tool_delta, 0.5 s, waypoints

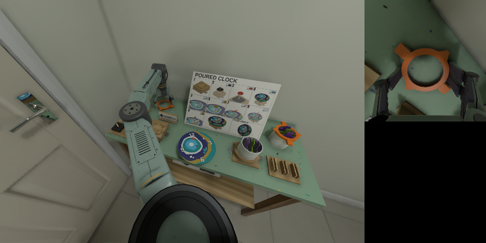R -129 550 671, 0 100 0, 90 0 44, 98. Base. Camera 561, 0 74 68, 100 0 0

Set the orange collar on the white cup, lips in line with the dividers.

R500500481500500500491 B500500500
